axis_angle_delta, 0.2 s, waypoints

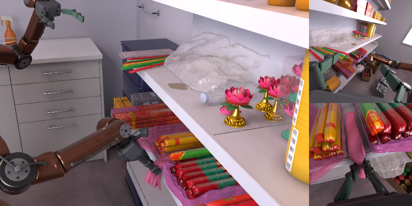R 764 -246 755, 64 0 -77, 0 -100 0, 17. L 514 176 1263, 50 -81 -30, -86 -50 -7, 138. Camera 412 -1279 1491, 29 87 -39, 95 -31 1

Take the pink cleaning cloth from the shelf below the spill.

right position: -1.3 0.0 1.8; rotation: 0.01 -0.89 0.46 0.1; gripper: 0.9
left position: 0.0 0.0 0.0
